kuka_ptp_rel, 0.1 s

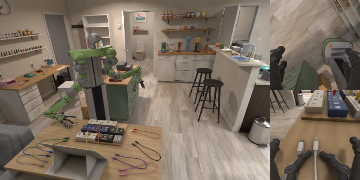R joints 83 0 51 19 104 -150 19, 266 -453 809, 55 67 -50, 77 -63 0, 126, tips 18 -83 142, 18 82 143, -18 17 146, -18 -16 151. L joints 34 -40 96 61 71 -161 128, 361 386 982, 0 0 -100, 0 -100 0, 126, tips 18 74 147, 18 -74 147, -18 -74 147, -18 74 147. Torso joints 733. Base. Camera 1707 -677 1775, -73 54 -43, 61 79 -4

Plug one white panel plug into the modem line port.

R: PTP_REL {A1 0.07, A2 -0.09, A3 0.28, A4 -0.14, A5 0.13, A6 -0.18, A7 0.12}
R: SET_ring({ring_x 0.0, ring_y -2.4, ring_z -0.7})
L: PTP_REL {A1 0.08, A2 -0.05, A3 0.00, A4 0.06, A5 0.03, A6 -0.01, A7 -0.06}
